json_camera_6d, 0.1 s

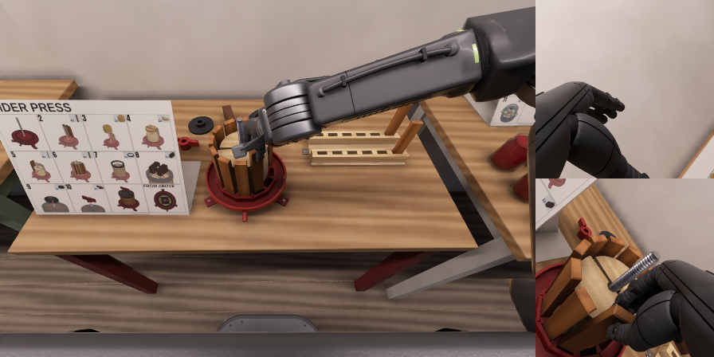R -24 -53 501, -3 57 82, -42 -75 51, 7, tips 13 28 105, 20 47 106, 6 50 105, -8 36 47, -18 35 43. L -404 -169 322, 27 0 96, -34 94 9, 81, tips 13 10 103, 18 -89 104, 3 -90 105, -11 -90 102, -24 -88 86. Base. Head 0 54. Camera 584, 0 -58 -81
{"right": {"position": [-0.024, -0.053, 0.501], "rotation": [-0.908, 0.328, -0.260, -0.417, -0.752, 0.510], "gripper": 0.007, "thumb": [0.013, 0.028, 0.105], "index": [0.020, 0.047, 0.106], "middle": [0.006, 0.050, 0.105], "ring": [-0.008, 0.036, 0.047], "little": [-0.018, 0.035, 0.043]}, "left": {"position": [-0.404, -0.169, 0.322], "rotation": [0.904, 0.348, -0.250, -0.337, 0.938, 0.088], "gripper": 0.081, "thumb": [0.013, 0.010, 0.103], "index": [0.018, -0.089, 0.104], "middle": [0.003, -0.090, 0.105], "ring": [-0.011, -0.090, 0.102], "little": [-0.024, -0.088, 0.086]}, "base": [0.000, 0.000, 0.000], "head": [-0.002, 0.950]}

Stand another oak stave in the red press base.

{"right": {"position": [-0.023, -0.050, 0.506], "rotation": [-0.908, 0.328, -0.259, -0.417, -0.752, 0.511], "gripper": 0.000, "thumb": [0.014, 0.042, 0.100], "index": [0.018, 0.039, 0.102], "middle": [0.005, 0.045, 0.103], "ring": [-0.008, 0.036, 0.047], "little": [-0.018, 0.035, 0.043]}, "left": {"position": [-0.404, -0.169, 0.322], "rotation": [0.904, 0.348, -0.250, -0.337, 0.937, 0.088], "gripper": 0.081, "thumb": [0.013, 0.010, 0.103], "index": [0.018, -0.089, 0.104], "middle": [0.003, -0.089, 0.105], "ring": [-0.011, -0.090, 0.102], "little": [-0.024, -0.088, 0.086]}, "base": [0.000, 0.000, 0.000], "head": [-0.001, 0.950]}
